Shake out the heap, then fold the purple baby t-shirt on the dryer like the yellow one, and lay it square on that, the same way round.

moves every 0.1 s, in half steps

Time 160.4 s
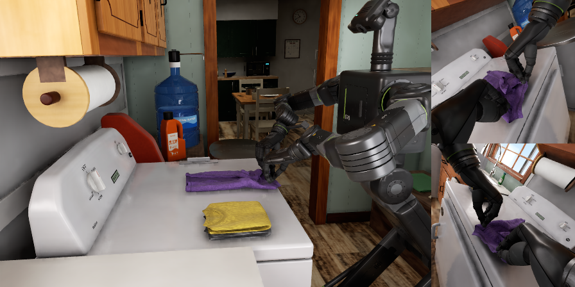C516 R547604538490596475424477440000t514544625i522551626m502549626r487547622l472549610e583562643 L547604513487596523583524450000t514453623i522450626m504453625r487453621l473451609e576552411

R492460504500500496500 L492458504500500496500e490464499
R490460503500500494500 L490460503500500494500e490462501
R488460503500500494500 L488460503500500494500t501504501i499500499m500497500r500496500l500496500e490460505
R486460505500500494500 L486462503500500494500t500505501i499499500m499496501
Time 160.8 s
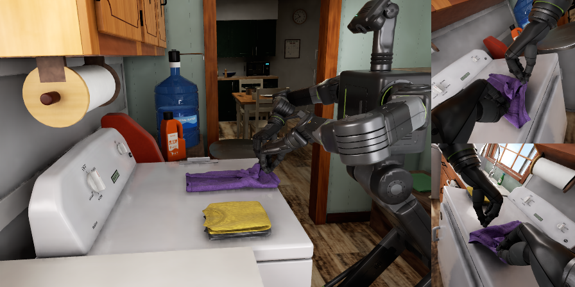C516 R545596539494597476423480439000t514544625i522551626m502549626r487547622l472549610e581557643 L545596514491597523584520450000t515455624i522448626m504451625r487451621l473449609e574545411

R486462505500500494500 L486464505500500494500t500501499i499502499m499497500
R486460503500500494500 L486462505500500494500
R484464503500500494500e490470499 L484464503500500494500t500497499m500500499
R482464503500500494500 L482464503500500492500
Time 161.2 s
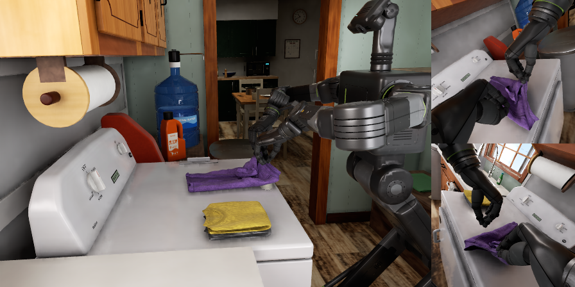C516 R541588540499597476422484439000t514544624i522551626m502549626r487547622l472549610e579551643 L542588515495597524585516450000t514457623i522448626m503450625r487449621l473447609e573538412

R480464503500500494500 L482466503500500492500m501501500
R478464503500500492500 L480466505502500494500
R476464505500500492500 L478468503502500494500
R476468505500500494500 L478470503500500494500
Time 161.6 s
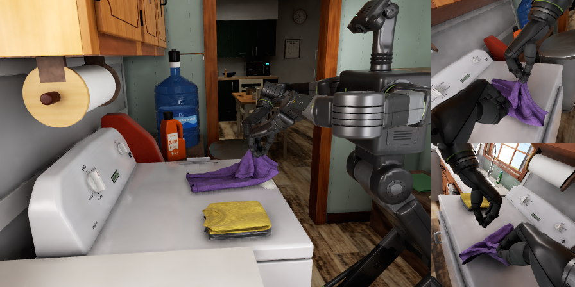C516 R536581541504597476421488439000t514544624i522551626m502549626r487547622l472549610e576547643 L537582516501597525586512450000t514457624i522448626m504450625r487449621l473447609e572532413

R476470503500500494500 L476470503500500492500
R474470502500500492500e490492495 L476472503500500492500e495472510
R474474502500500492500e485486487 L476476503500500492500
R474480502500502494500 L476478503500500494500
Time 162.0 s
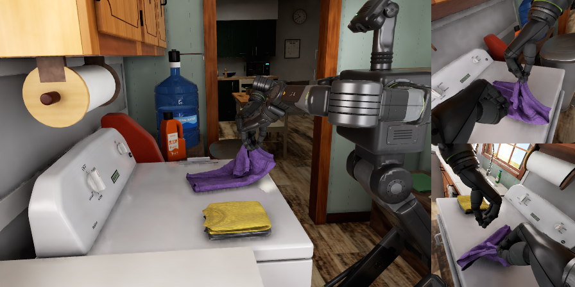C516 R530575542509597476421493439000t514544624i522551626m502549626r487547622l472549610e574544641 L532576517507597525586507450000t514457624i522448626m504450625r487449621l473447609e571527416

R480484501500502496500 L482484501500500496500
R488486501500500496500 L488486499500500498500
R496492500 L496494500
hold
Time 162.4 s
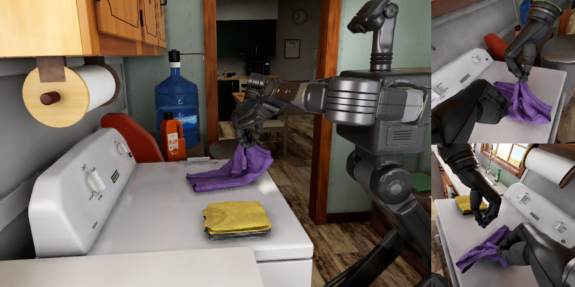C516 R528573542512596476421495439000t514544624i522551626m502549626r487547622l472549610e572543639 L529574517508597525586505450000t514457624i522448626m504450625r487449621l473447609e570526417

hold
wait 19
Li500502500
Lt500498499
hold
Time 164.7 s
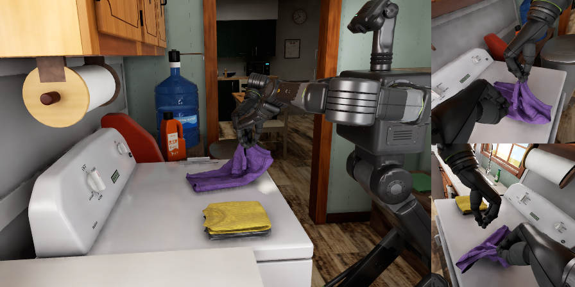C516 R528573542512596476421495440000t514544624i522551626m502549626r487547622l472549610e572543639 L529575517508597525586506450000t514457624i522448626m504450625r487449621l473447609e570526417

hold
hold
Lt500497499
Li500502499
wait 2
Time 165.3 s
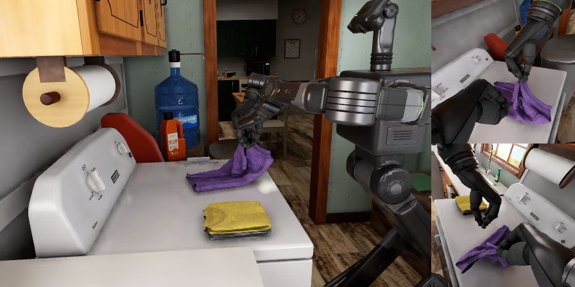C516 R528573542512596476421495439000t514544624i522551626m502549626r487547622l472549610e572543639 L529575517508597525586506450000t514457623i522448626m504450625r487449621l473447609e570526417

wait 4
Li499503499
hold
hold
hold
R506500498500500502500 L506498492i500502499
R512504499 L509500485500500502500t500503500i500497500m500496500r500495501l499495500
R520510497500500504500 L513500477500500504500t500514501i501487501m500490500r500488501l498487501
R524514497500500506500 L518502471500500506500t500521501i500483501m500478503r500484500l498483500
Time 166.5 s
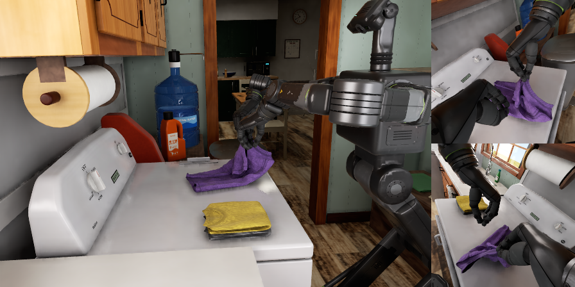C516 R530575542510597476421494439000t514544624i522551626m502549626r487547622l472549610e573543640 L530575514507597525586507450002t514461624i522444626m504446625r487443622l472442610e572527414

R528518496500500508500 L524504469500500506500i499485500m500485500r500489499l500488500
R528520496500500508500 L524506471500500506500i499491499m500490499r500490500l501492499
R526522496500500506500 L522508475500500508500l502495499
R526524498500500506500 L521510481500500508500
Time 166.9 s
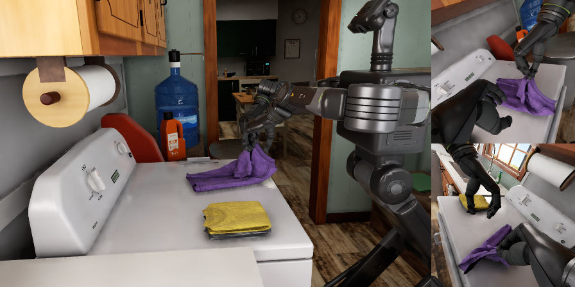C516 R535579541505597476421489439000t514544624i522551626m502549626r487547622l472549610e576546642 L535576509502597524586511450034t514478624i522428626m504429625r487429622l472428609e577529408

R526526498500500506500 L523514483500500506500t501500500i499500500r500499500
R524528495500500508500 L523516485500500504500e519506485
R522532495500500508500 L521516487500500504500
R522532495500500506500 L519516489500500506500
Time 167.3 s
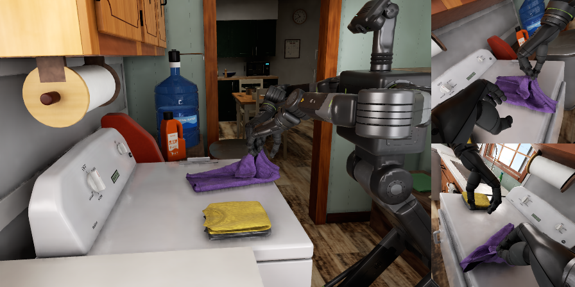C516 R540586540500597476422485439000t514544624i522551626m502549626r487547622l472549610e578549643 L539580505498597524585514450034t515478624i521428626m504428625r487428622l473426609e581531405

R520534497500500506500 L519518491500500506500
R518534497500500508500 L518518495500500506500
R516534495500500508500 L516518499500500504500
R516534495500500506500 L514518501500500504500
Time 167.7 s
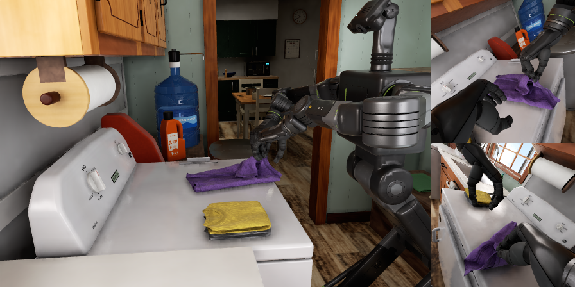C516 R543593539495597475423481440000t514544624i522551626m502549626r487547622l472549610e580554644 L542584504494597524585518450034t515478624i521428626m504428625r487428622l473426609e583534403

R514536495500500506500 L514518501500500504500
R514536497500500506500e508518500 L514518501500500506500
R512536497500500506500 L512518501
R506534498 L512518501498500502500
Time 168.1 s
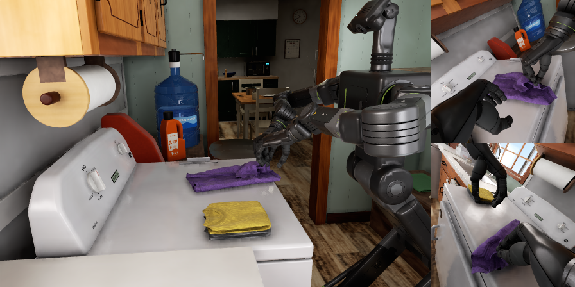C516 R546601539491596475424477439000t514544624i522551626m502549626r487547622l472549610e582559644 L545588505491597524584521450034t515478624i521428626m504428625r487428622l473426609e583538402

R504532500 L510518503500500502500
R502530500 L508518506
R502524500 L504514506
R502516500 L504508504
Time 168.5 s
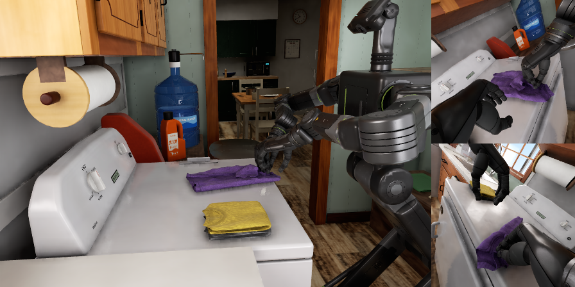C516 R546608539490596475424477439000t514544624i522551626m502549626r487547622l472549610e583563643 L546592505490597524584521450034t515478624i521428626m504428625r487428622l473426609e582542403

R500508500 L502504500
L502500500
hold
hold
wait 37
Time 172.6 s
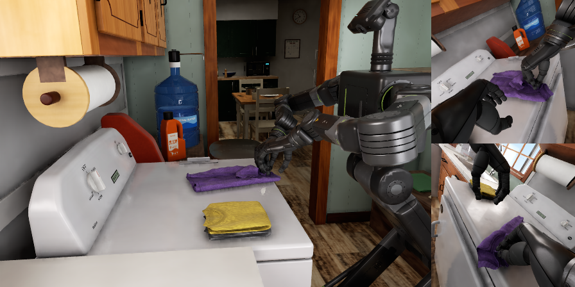C516 R546609539490596475424477440000t514544624i522551626m502549626r487547622l472549610e583563643 L546593506490597524584521450034t515478624i521428626m504428625r487428622l473426609e582542403

R500496504500498502500
R500492506500496502500
R497486510500494502500
R497484512502492502500
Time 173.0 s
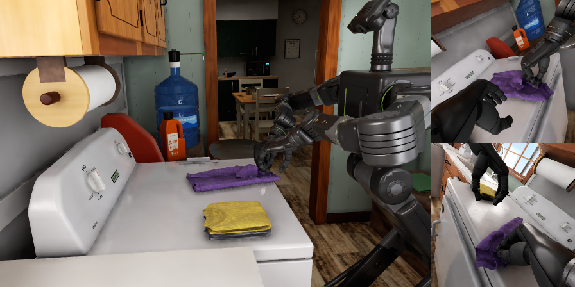C516 R546607540490596475426476437000t514544624i522551626m502549626r487547622l472549610e585561645 L546593506490597524584521450034t515478624i521428626m504428625r487428622l473426609e582542403

R497486516502490502500
R497490520500490502500
R495494522500490502500
R495498524502490502500
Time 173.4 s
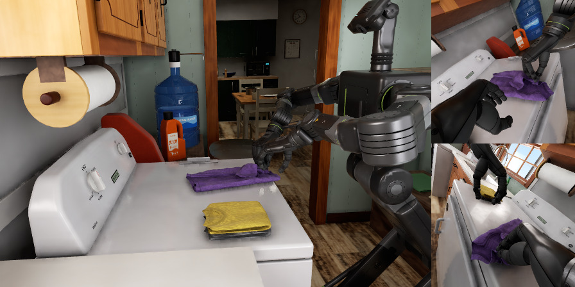C516 R545606544490596475431475432000t514544624i522551626m502549626r487547622l472549610e588556648 L546593506490597524584521450034t515478624i521428626m504428625r487428622l473426609e582542403

R495500524502490502500
R494498526500492502500
R494498526500492502500
R495500524502492502500
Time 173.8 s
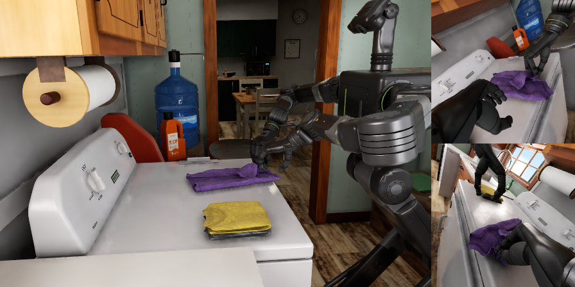C516 R543606550490596475437475427000t514545624i522550626m502549626r487547622l472549610e592552651 L546593506490597524584521450034t515478624i521428626m504428625r487428622l473426609e582542403

R495502522502492502500
R495506522500494502500
R495508520500496502500
R495510518500496502500
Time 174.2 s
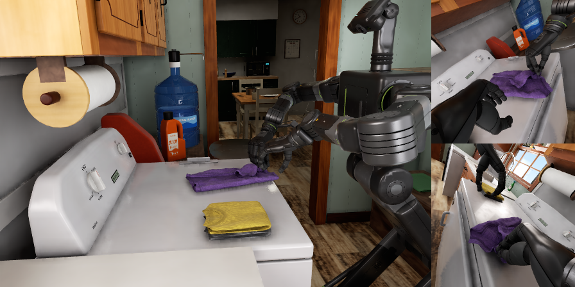C516 R542607555489596475440474424000t514545624i522550626m502549626r487547622l472549610e595549653 L546593506490597524584521450034t515478624i521428626m504428625r487428622l473426609e582542403

R497508512
R497506510500498500500
hold
hold
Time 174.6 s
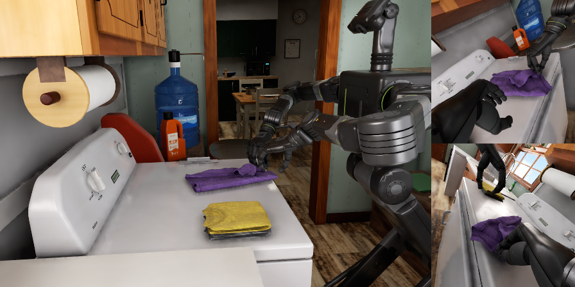C516 R542609556490596475441474423000t514545624i522550626m502549626r487547622l472549610e596549654 L546593506490597524584521450034t515478624i521428626m504428625r487428622l473426609e582542403

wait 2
Lt500501500
L504500504t500503500i500497500m500497500r500497500l500497500
L507500512498498502500
L511500521498496504500m500498500
R502500500498498500500 L512502527500496504500e470508528
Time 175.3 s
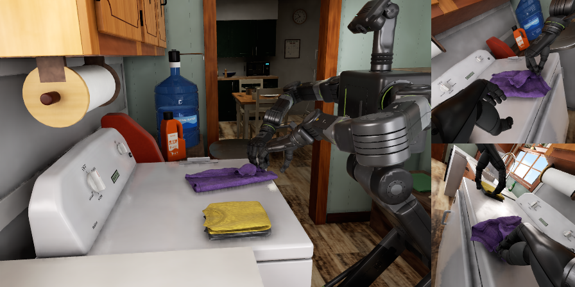C516 R542608556490596475441474423000t514545624i522550626m502549626r487547622l472549610e596549654 L548593508488597523584522451040t515480624i521426626m504426625r487425622l473423609e579544406

R502500500496498500500 L514504533500496506500
L514504535498494506500
R500498500498500500500 L514506535498494506500
R500498500496500500500 L512508535498496506500
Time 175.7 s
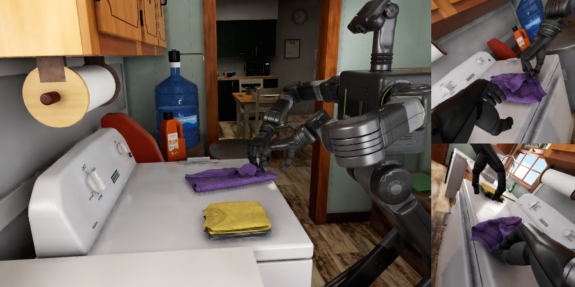C516 R542609556490596473442472424000t514545624i522550626m502549626r487547622l472549610e597548654 L550594516483596521585525454040t515481624i521425626m504426625r487425622l473423609e571547415

L512510535500496506500
R500500498498500500500 L512510535500494506500
R500500498496500500500 L510510535500494506500
L508510535498494506500e471518556
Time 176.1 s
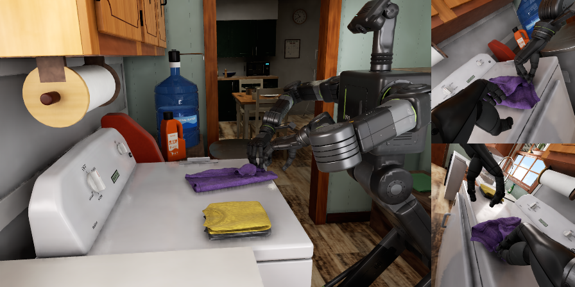C516 R542609556490595470442470424000t514545624i522550626m502549626r487547622l472549610e597548654 L552596523478596520586528457040t515481624i521425626m504426625r487425622l473423609e565553426

R502498500496500500500 L508512537498494506500e472520560
L508514539500496508500e476524561
R500498500496500500500 L508518537500496508500e482528557
R500498498496498500500 L506516534500494508500e485526553
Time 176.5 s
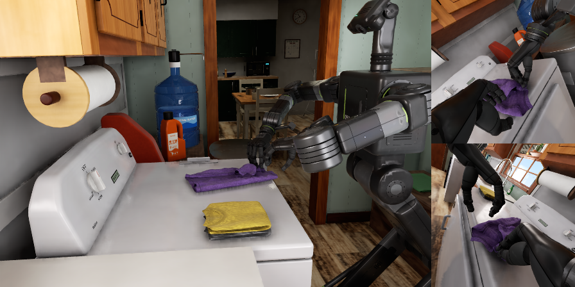C516 R542609557491594468442468425000t514545624i522550626m502549626r487547622l472549610e598548654 L553600532473595518586532459040t515481624i521425626m504426625r487425622l473423609e560558438

R500498498496498500500 L504520528502494506500
R502500498496500500500 L503524520500496506500
R500498498496500500500 L501528512500498504500
R500498498496500500500 L500534508
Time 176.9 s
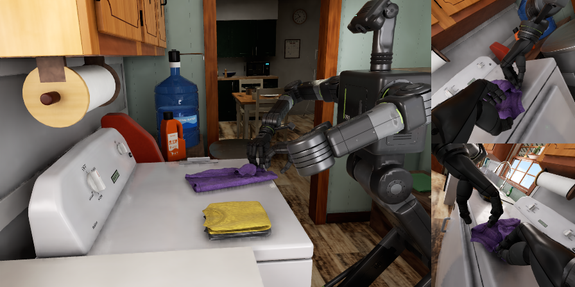C516 R542609557491593465442466426000t514545624i522550626m502549626r487547622l472549610e598548655 L554605537468593517585536462040t515481624i521425626m504426625r487425622l473423609e559564446

L498534502
L500530500e504512504
L500522498
L502516498
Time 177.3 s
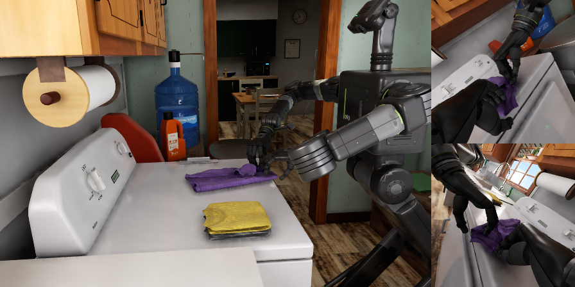C516 R542609557491593464442465426000t514545624i522550626m502549626r487547622l472549610e598548655 L553612537468593517585536462040t515481624i521425626m504426625r487425622l473423609e560567446

L502508498
hold
L500498498
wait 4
R500500496 L498498498
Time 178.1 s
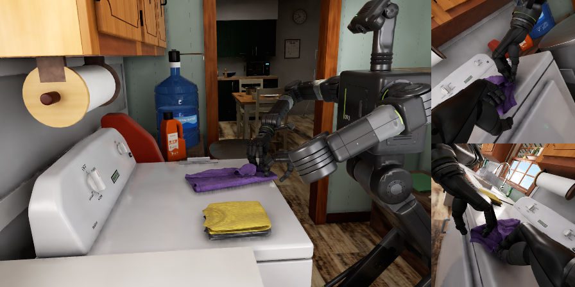C516 R542609557491593464442465426000t514545624i522550626m502549626r487547622l472549610e598548655 L553613537469593517585536462040t515481624i521425626m504426625r487425622l473423609e560568446

hold
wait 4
Lt500499500i500502500m500501500r500501500l500501500
Lt500495500i500506500m500505500r500505500l500506500
Lr500505500
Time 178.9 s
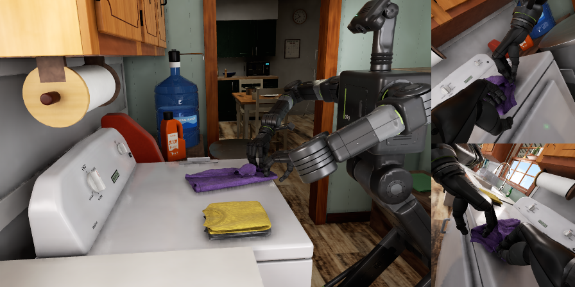C516 R542609556491593464442465426000t514545624i522550626m502549626r487547622l472549610e598548654 L553613537468593517585536462036t515479624i521428626m504427625r487427622l473425609e560567446

Lt500496500i500506500m500505500r500505500l500505500
Lt500496500i500506500m500505500r500505500l500505500
Li500506500m500505500r500505500l500505500
Lt500496500i500506500m500506500r500505500l500505500
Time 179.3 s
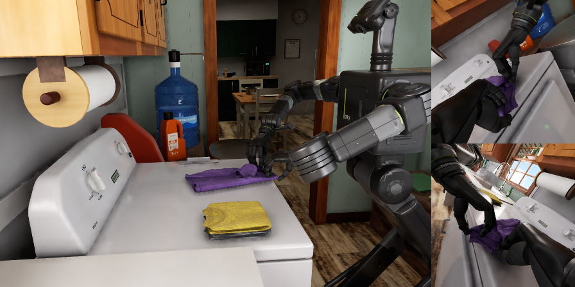C516 R542609556491593464442465426000t514545624i522550626m502549626r487547622l472549610e598548654 L553612537468593517585536462025t515474624i521436626m504432626r487434622l473433609e560567446

Lt500496500i500506499m500506499r500506500l500504500
L502502498t500496500i500507499m500506499r500506500l500504500
Lt500496500i500506500m500506500r500506500l500504500
Lt500496500m500505500r500506500l500504500
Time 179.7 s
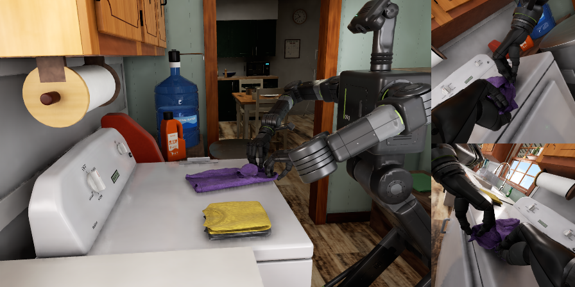C516 R542609556491593464442465426000t514545624i522550626m502549626r487547622l472549610e598548654 L553612537468593517585536462014t515469624i521443625m504436626r487441622l472438609e560567446

Lt500496500i500505500m500500499r500506500l500504500
Lt500495500i500506499m500499499r500506499l500504500
Lt500495500i500507499m500499500r500507499l500504500
Lt500495500i500507499r500507499l500504500
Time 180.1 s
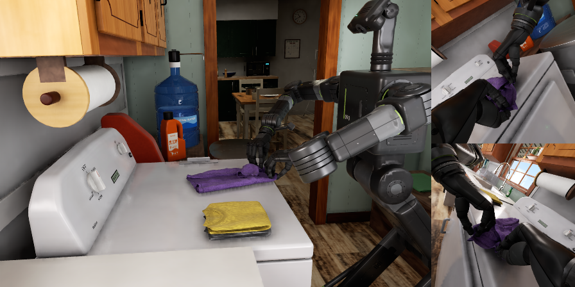C516 R542609556491593464442465426000t514545624i522550626m502549626r487547622l472549610e598548654 L553612537468593517585536462007t515464625i521447626m504437625r487446622l472443609e560567446

Lt500494500r501504499l500505500
Lt500493499r501501499l500505500
Lt500496499i500503499m500501500r501502499l500502500
Lt501482493i499512495m500505498r501503499
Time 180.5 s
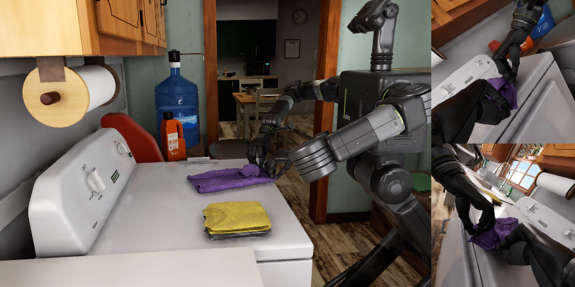C516 R542609556491593464442465426000t514545624i522550626m502549626r487547622l472549610e598548654 L553612537468593517585536462005t516463625i521448626m504437625r487447622l472449609e560567446

Lt503469486i498519492m501508497r501505498
Lt504462480i497523489m501509496r501506497
hold
L500504498m500506498
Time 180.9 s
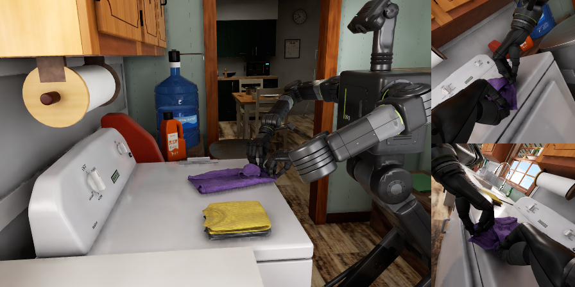C516 R542609556491593464442465426000t514545624i522550626m502549626r487547622l472549610e598548654 L553612537468593517585536462001t515461625i521448626m505443623r488450621l472448609e560567446

L500504500r500502499
Ll500501500
Li497524488
L500504500t505463480i497525488m500506498
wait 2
L498504500
Ll500501500
